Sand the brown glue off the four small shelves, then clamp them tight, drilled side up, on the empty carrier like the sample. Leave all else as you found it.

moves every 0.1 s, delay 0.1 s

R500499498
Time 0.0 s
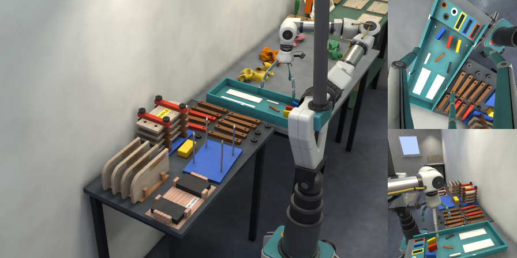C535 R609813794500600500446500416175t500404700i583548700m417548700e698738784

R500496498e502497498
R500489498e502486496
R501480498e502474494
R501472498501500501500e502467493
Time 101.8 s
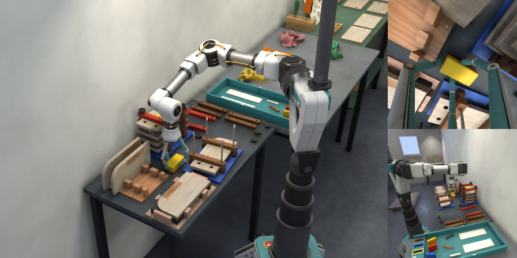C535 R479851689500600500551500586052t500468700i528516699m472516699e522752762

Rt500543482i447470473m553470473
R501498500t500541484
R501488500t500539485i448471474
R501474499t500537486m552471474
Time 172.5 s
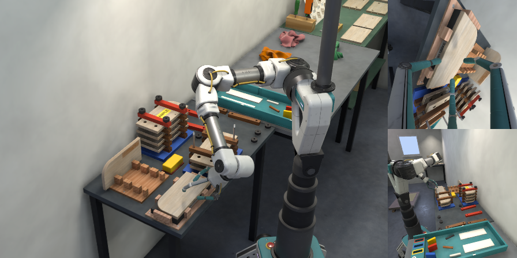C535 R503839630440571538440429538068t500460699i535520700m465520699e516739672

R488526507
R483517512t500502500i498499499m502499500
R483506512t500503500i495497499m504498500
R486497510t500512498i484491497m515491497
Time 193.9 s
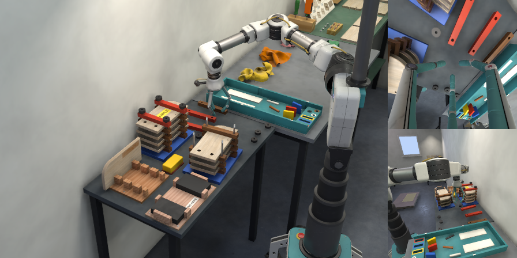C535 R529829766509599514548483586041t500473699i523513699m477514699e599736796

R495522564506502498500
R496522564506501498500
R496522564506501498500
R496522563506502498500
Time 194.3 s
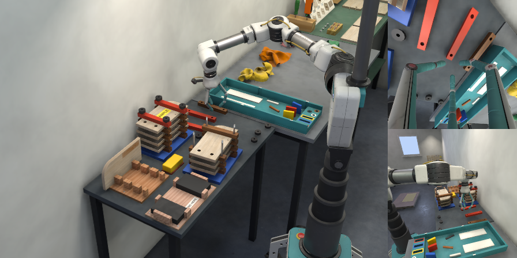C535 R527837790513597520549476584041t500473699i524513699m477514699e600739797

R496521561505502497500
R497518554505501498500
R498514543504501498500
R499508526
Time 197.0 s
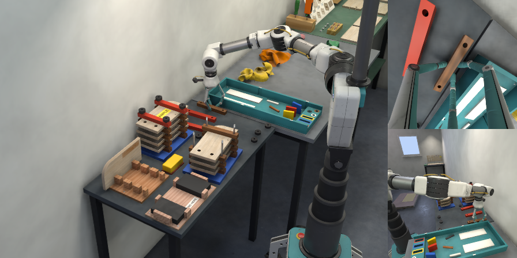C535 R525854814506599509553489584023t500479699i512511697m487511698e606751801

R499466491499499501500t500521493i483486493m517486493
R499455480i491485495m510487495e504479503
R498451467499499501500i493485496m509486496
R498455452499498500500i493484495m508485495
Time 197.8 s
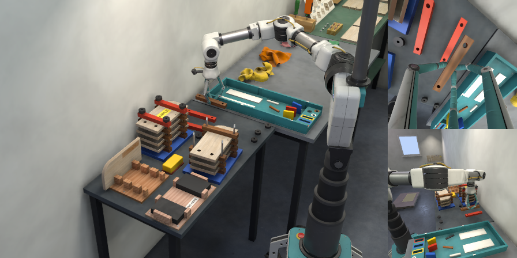C535 R524830787504600507550492586018t500478699i507509696m492509696e606739801

R498469429498499500500t500522493i495483496m506484496e485486490
R498469429498498500500e481485486
R498470431e481485485
R499471433499499501500i496482496m505484496e480488484
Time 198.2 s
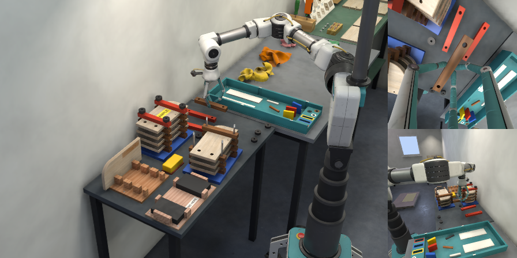C535 R523819763503600506549494587018t500478699i508509697m492509697e600733797

R499471434499499501500e479488482
R498471434498498501500i497482496m504484496e477486479
R498471433
R498470431t500524492i497483496m502484496
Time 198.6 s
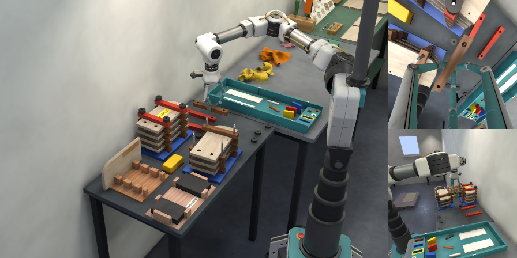C535 R522810740502600504547495588018t500477699i508508697m492508697e592728789

R498469430498499501500
R499470430498498501500
R499471432t500523493i486489493m513489493
R499473434e476485464
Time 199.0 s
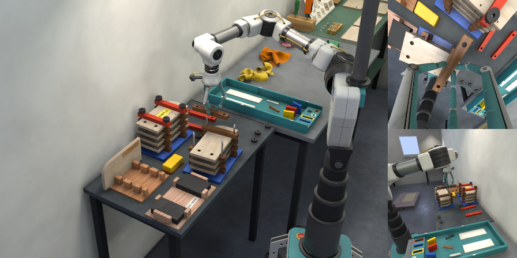C535 R522800716501600503546497589018t500477699i508508697m492508697e583723778

R498477437499499501500e478486464
R499493447498498501500i489486494m511487494
R500511459
R501526476
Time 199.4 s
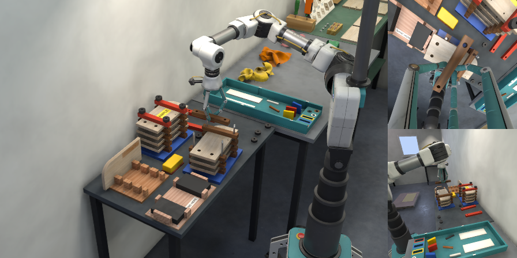C535 R521796697501600501544499590017t500479699i506510696m494510696e575720766

R500532489499499501500
R501524496i491485494m510486494
hold
R501502499499500500500
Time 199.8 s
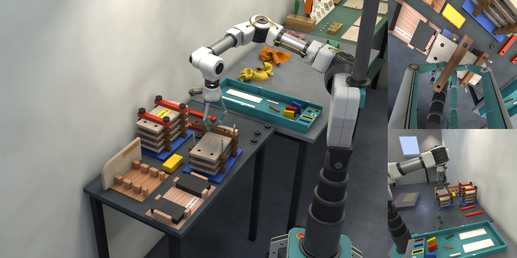C535 R521805694500600500544500590017t500478699i506510696m494510696e574725765

Ri491484494m509485494
R501499499
hold
hold
hold
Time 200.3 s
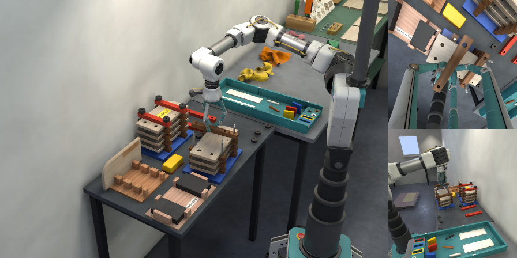C535 R521805694500600500544500590017t500478699i506509696m494509696e574725765

hold
Ri492483495m508485495
R500499498
R498500493500500501500
R496501489499499501500
R494503485498499501500
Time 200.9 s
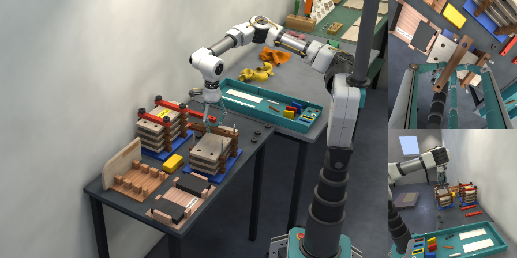C535 R520806692500600499543501590017t500478699i506509696m493509696e573725764

R493505485498499501500
R495507489498500501500
R498508493
R500514497i493483495m507484495
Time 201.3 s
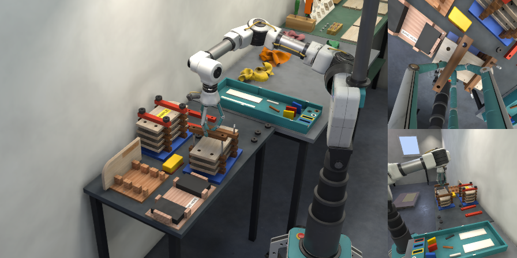C535 R518808689499600497543503590017t500478699i506509696m493509696e571727762

R501521499
R501530499
R501535499t500517495i493490496m506490497
R501533499t500506499i498496499m502496499e497514499
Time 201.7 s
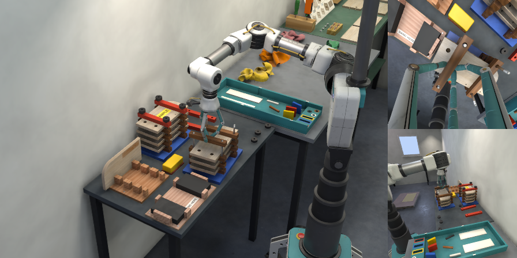C535 R518818688499600497543503590017t500478699i506509696m493509696e570732762

R501526499t500499500i501500500m499500500e498510499
R501515499t500499500i501500500m499500500e499506500
Rt500499500i502501500m498501500e499506500
Rt500499500i502501500m498501500
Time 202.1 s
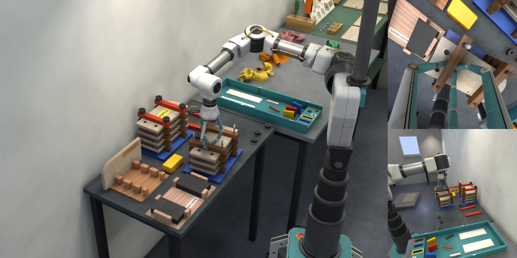C535 R518825689499600497543503590021t500475700i507510697m492510697e570735762

R501499499t500495500i508503501m492503501
Rt500491500i515505502m487504502
Rt500495500i514504502m487504502
Rt500500499
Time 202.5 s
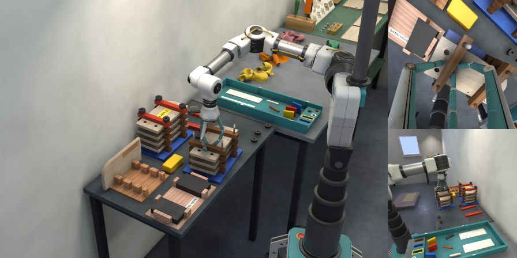C535 R518825689499600497543503590042t500467700i521515698m480514698e570735762

Rt500503500i504500501m496501501
Rt500502500m498500501
R500491499500505501500i502500500
R500478499500513501500i501500500m499500500
R496464504500525501500
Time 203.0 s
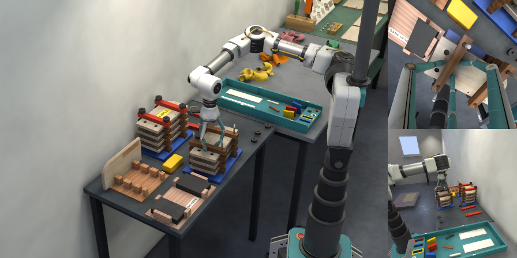C535 R518824689498600497546504589046t500470700i525515699m475515700e570734762

R491456513500536501500
R482458526500542501500
R473467538500545501500
R466476547500545500500
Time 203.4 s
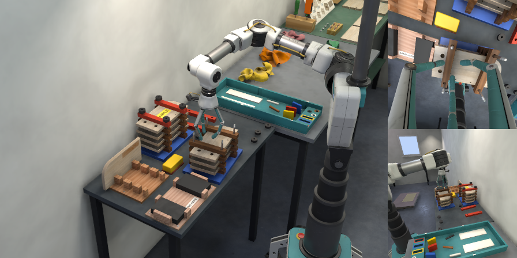C535 R514810694496600498578505562046t500470700i525515699m475515699e573726765

R462482551500545500500
R461483554500545501500t500501500
R461484554501544502500t500506499i494496499m506496499e501494499
R461484554501544502500t500502500i499499500m501499500
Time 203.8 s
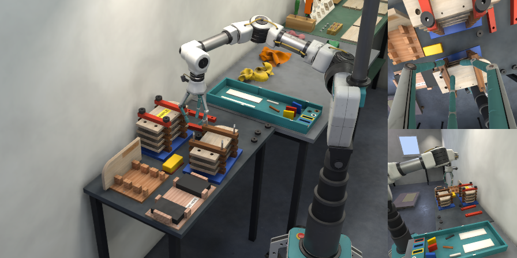C535 R500804713495600500599505512046t500471700i525515699m475515699e575725767

R460484554501544501500t500504499i496498499m504497499
R461487552500545501500t500510498i488493497m512493497
R464493549500546502500t500503500i497498500m503498500
R470502540501543502500t500497501i503502501m497502501
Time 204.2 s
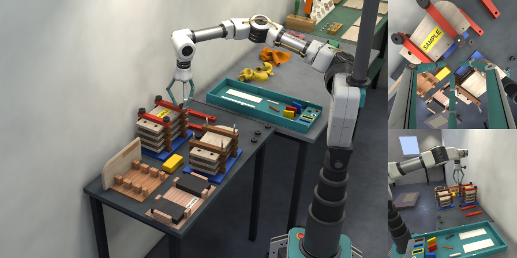C535 R486799732495600503591505459025t500480698i516509697m484509697e572725762

R479511528501537502500i507504502m493504502
R489514515501526501500
R496509506501514501500
R500503501
